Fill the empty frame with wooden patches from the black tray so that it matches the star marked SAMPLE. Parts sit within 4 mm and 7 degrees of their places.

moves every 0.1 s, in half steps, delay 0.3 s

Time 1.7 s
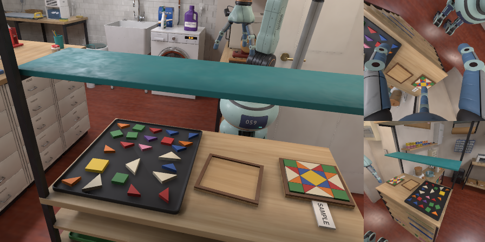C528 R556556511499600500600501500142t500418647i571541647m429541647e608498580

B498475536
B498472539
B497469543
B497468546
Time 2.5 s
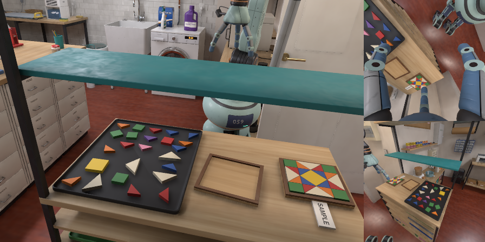C528 R550556503499600500598501521142t500418647i571541647m429541647e585498581

B498461555
B497461555
B497462555
B497463553
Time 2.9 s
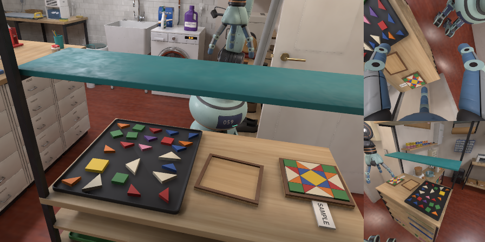C528 R547556495499600500593501537142t500418647i571541647m429541647e569498578

B497464551
B497464550
B497466548
B497468545
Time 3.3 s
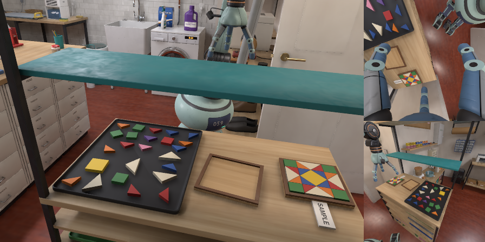C528 R545556488499600500586501551142t500418647i571541647m429541647e553498574

B498471541
B498474537
B498476534
B498479530
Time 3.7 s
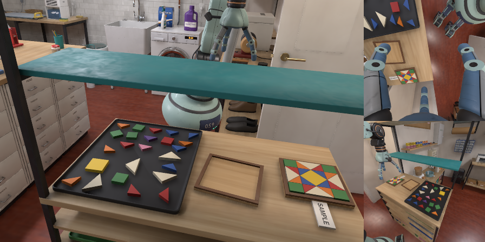C528 R545556481499600500578501563142t500418647i571541647m429541647e541498567

B498483524
B498487518
B499491514
B499495508
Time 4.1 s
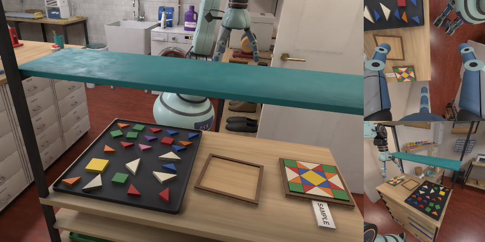C528 R545556476500600500571500570142t500418647i571541647m429541647e533498562

hold
hold
hold
hold
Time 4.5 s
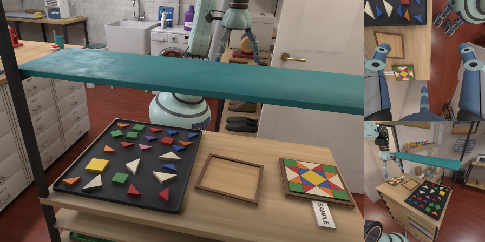C528 R545556475500600500569500573142t500418647i571541647m429541647e531498561

hold
hold
R497502499500502500500t500501500i499500500m501500500
R491506497500510500500t500512500i490494500m510494500
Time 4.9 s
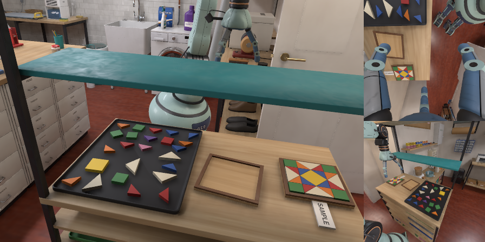C528 R545556475500600500569500573142t500418647i571541647m429541647e531498561

R480514492500522500500
R465522487500536500500t500510499i491495499m509495499
R453530483500548500500t500507499i491495499m509495499
R440538482500560500500t500506500i490495500m510495500
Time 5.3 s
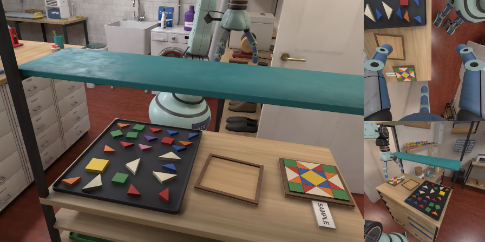C528 R543557474500600500575500567128t500428647i562536647m438536647e531498561

R431542483500570500500t500505500i490494500m510494500
R428544485500574500500t500506500i489494500m511494500
R426546486501574502500t500507500i490494500m510494500
R427546491499572503500t500508500i490494500m510494500
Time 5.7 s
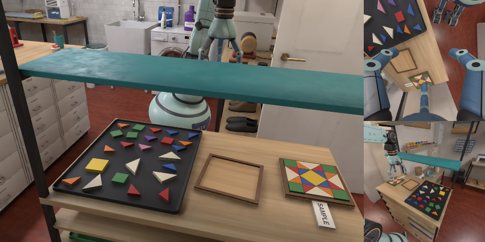C528 R531565471500600500596500529106t500436647i552530647m448530647e532498558

R428546492499572503500t500509500i490494496m510494496
R434540498500566500500t500509500i490494492m510494492
R445532500500552500500t500509500i488493487m512493487
R458524501499540503500t500511496i490494490m510494490
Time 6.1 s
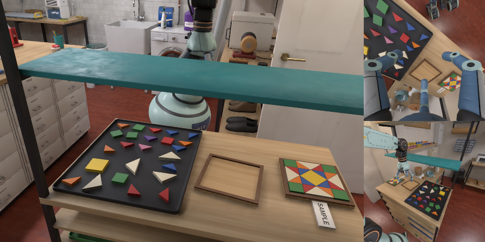C528 R514575469500600500596500473081t500445646i539523646m461523646e532499553

R472516501499528503500t500512492i492495494m508495494
R484512501501518502500t500512489i497498498m503498498
R490506499500510500500t500513490i497498499m503498499
R494502499t500510494
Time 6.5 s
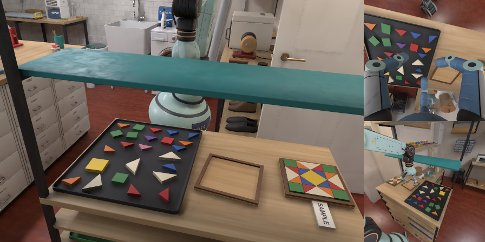C528 R505581469500600500583500444051t500459643i526515633m474515633e531499550

Rt500503502i497498499m503498499
Rt500493504i499500500m501500500
Rt500498499
Rt500502496
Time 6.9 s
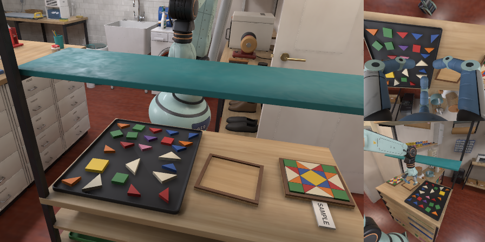C528 R504582469500600500580500440038t500472634i523513632m477513632e531499549

Rt500505496
hold
R500508500t500503500e500506500
R500520500e502518499
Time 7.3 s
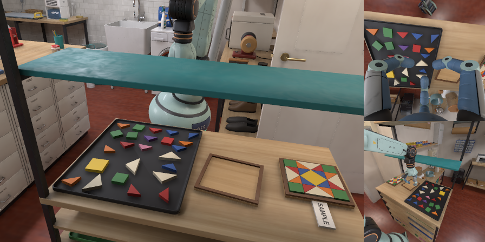C528 R504581469500600500580500441039t500471633i522513632m477513632e531499549

R500532500t500501500e502532499
R500542500e503540498
R500552500e504542495
R502552499e504542495
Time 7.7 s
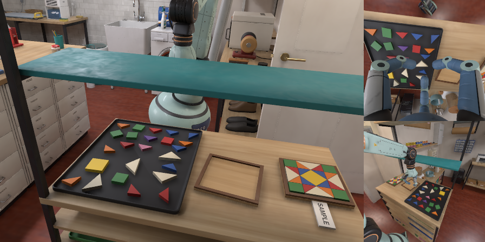C528 R504586469500600500580500441037t500473633i522513632m477513632e531503549

R502544499e505542497
R501540502501500502500e508542497
R501542502e508542497
R500540500e509544496
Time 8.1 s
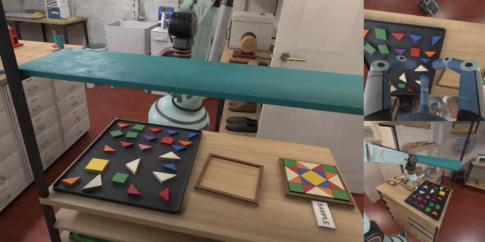C528 R504596469500600500580500441037t500473633i522513632m477513632e532512548

R499540498e509544496
R500540500e512544497
R502538499e512544497
R502540499e512546497
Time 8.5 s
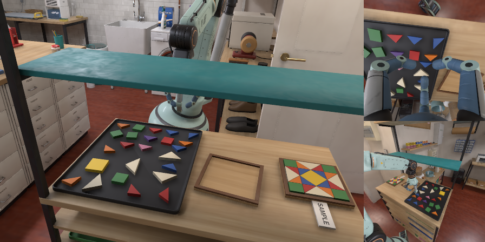C528 R504605469500600500580501441037t500473633i522513632m477513632e534522548

R500540500e513546498
R498538501e515546497
R498530501e513544498
R498518501e512534500
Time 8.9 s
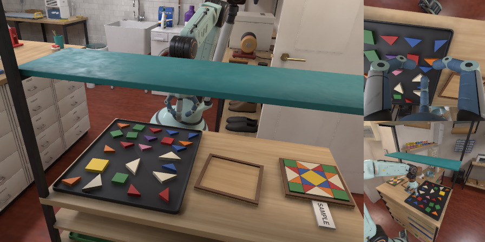C528 R504614469500600500580501441037t500473633i522513632m477513632e537531547

R498506501499500498500
hold
R500502500
hold
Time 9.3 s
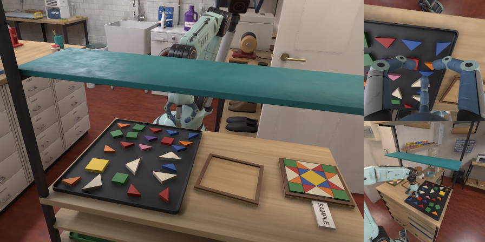C528 R504618469500600500580500441037t500473633i522513632m477513632e539539547

hold
R487500484501512502500t500495500i505503500m495503500
R472500468501526502500
R454502449500540500500
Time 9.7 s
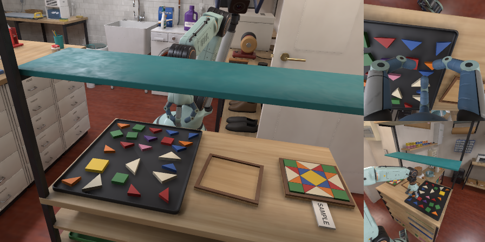C528 R504618469500600500580500441037t500473633i522513632m477513632e539538547

R441504431500554500500
R428520416500566500500i501500500
R416536404500576500500
R412544398498582501500
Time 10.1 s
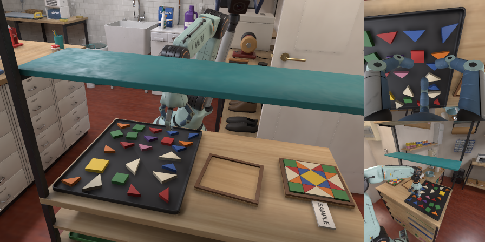C528 R495618459500600500560500420047t500469633i527516633m473516633e533540535

R410544396498582501500
R412530398498580501500
R413514399498580501500
R422504410498572501500
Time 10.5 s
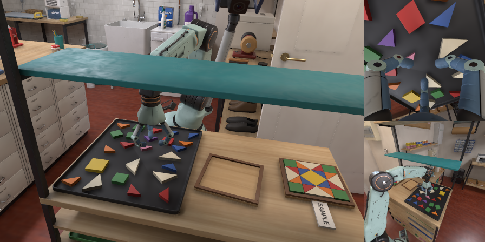C528 R476627438500600501505501400048t500468633i528516633m472516633e518551512

R436498425498558501500
R440496430497554502500
R440496430487556506500
R442500433478556507500
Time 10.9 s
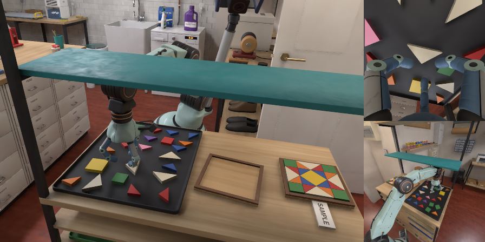C528 R459628419501600501454501411048t500468633i528516633m472516633e500570494

R453502447477544508500
R465508458480532506500
R480504473486518504500
R490504485494508502500
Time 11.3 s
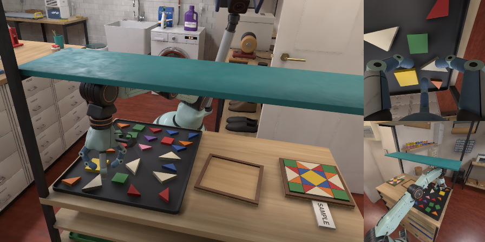C528 R446628406495599491424490436048t500468633i528516633m472516633e489588486

R497500495
hold
R500500500498500501500
hold
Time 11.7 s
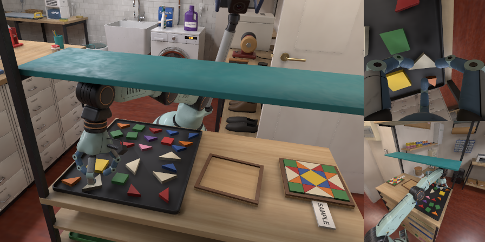C528 R443629402492599485419485444048t500468633i528516633m472516633e487591485

hold
hold
R501508497502500499500t500504500i496498500m504497500
R502516496
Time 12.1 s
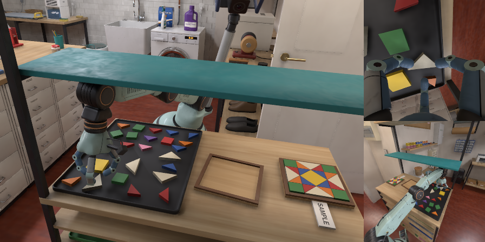C528 R443629402492598485419484444048t500468633i528516633m472516633e488589486

R501518494502500499500i496498500m504497500
R503514498502500499500t500506500i496498500m504498500
R502514499t500506500i496498500m504498500
R500510500i496497500m504498500
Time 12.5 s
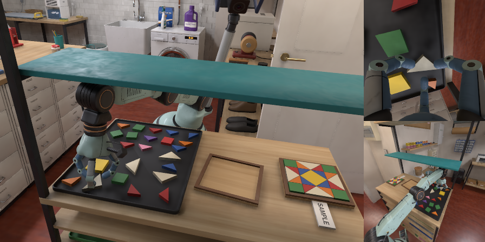C528 R444631401492599486419485444040t500472633i524514633m476514633e487592485

R500508500t500503500i496497500m504498500
R499506498t500502500i496497500m504498500
R500504500t500498500i499500500m501500500
Rt500500499i497499498m503498499
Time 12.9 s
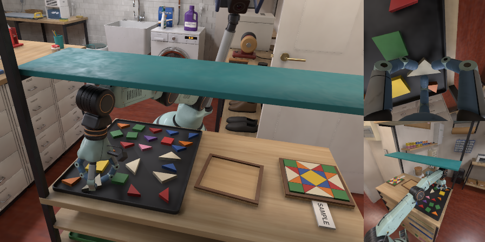C528 R444634401493599486419486444029t500478633i520511633m480511633e488591485

R500496500t500502498i494497496m505497497
R501484497497500499500t500504497i492496495m507496496
R500476500496500501500
R506470501497498502500t500503498i494497497m506497497
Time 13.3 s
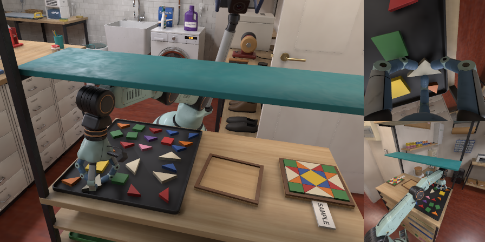C528 R444634401492599486419486444029t500477632i520511633m481511632e488591485

R520472501500490500500i495498497m505498497
R538480499504482499500
R559492499509472499500
R578500499512460497500
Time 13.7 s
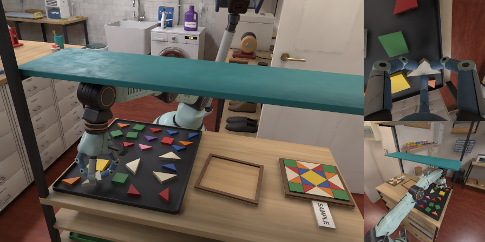C528 R446628401493598484421485441029t500477632i520510633m481511632e489589486

R598504500516450495500
R615506501516442492500
R621504499513440494500i494498497m506497497
R623500501508438495500i493497496m507496496
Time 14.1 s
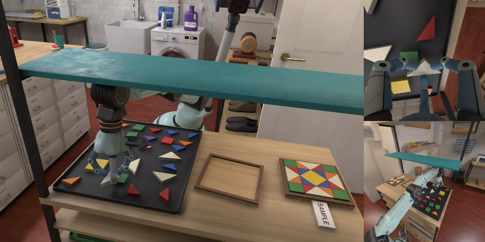C528 R462627401498600491440492420029t500477632i520510633m481511632e495587484

R621500502502438496500t500504498
R619500503498440497500
R621496502495440496500
R620496500495440496500
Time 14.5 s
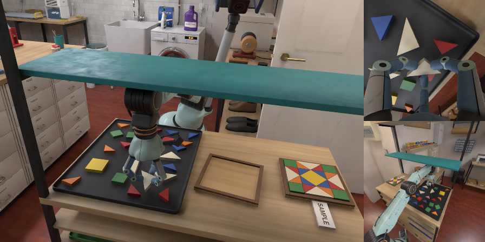C528 R489628400504600498483499402029t500477632i520510632m481511632e509581484

R620498500495440496500
R621500502495440496500
R606500502494448499500
R589500501494456499500
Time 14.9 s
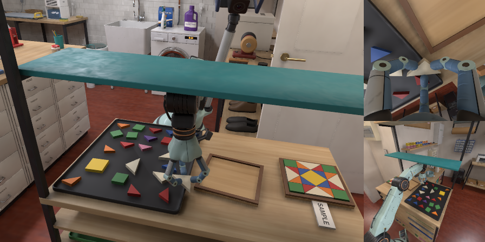C528 R515628400507600497528496404029t500477632i520510632m481511632e523573488

R567504499496466498500t500503498i494497497
R548508500498476497500t500502499i495498498m505497497
R526508500499486498500
R513504501
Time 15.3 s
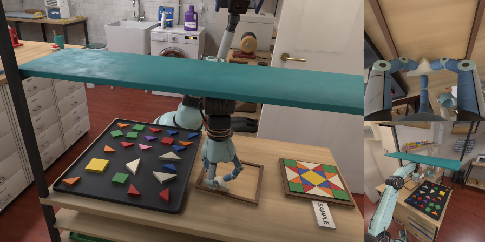C528 R535628400509600497559492420029t500477632i520510632m481511632e531572489

R504502499
hold
hold
hold
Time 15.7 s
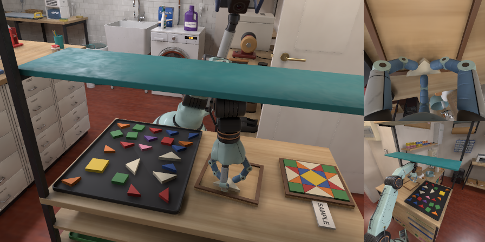C528 R539629400510599497564491423029t500477632i519510633m481510632e533572489

hold
R500498500497498502500
R500498500493498504500
R500502500492500505500
R500506500495500503500
R500510500
